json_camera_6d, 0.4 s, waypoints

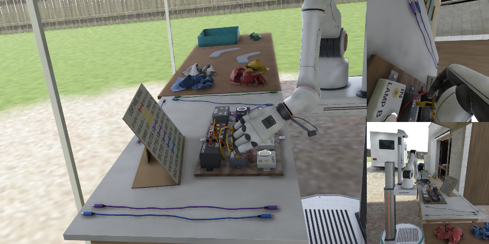R 204 96 1395, -47 46 75, -70 32 -64, 11, tips 24 44 155, 25 90 157, 9 62 105, -14 57 94, -30 56 84. Base. Camera 687, -11 -93 -36
{"arm": {"position": [0.204, 0.096, 1.395], "rotation": [0.537, 0.825, -0.174, -0.700, 0.321, -0.638], "gripper": 0.011, "thumb": [0.024, 0.044, 0.155], "index": [0.025, 0.090, 0.157], "middle": [0.009, 0.062, 0.105], "ring": [-0.014, 0.057, 0.094], "little": [-0.030, 0.056, 0.084]}, "base": [0.000, 0.000, 0.000]}

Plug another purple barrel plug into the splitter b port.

{"arm": {"position": [0.222, 0.007, 1.303], "rotation": [0.753, 0.520, -0.405, -0.582, 0.238, -0.777], "gripper": 0.010, "thumb": [0.024, 0.043, 0.155], "index": [0.025, 0.090, 0.157], "middle": [0.009, 0.062, 0.105], "ring": [-0.014, 0.057, 0.094], "little": [-0.030, 0.056, 0.084]}, "base": [0.000, 0.000, 0.000]}
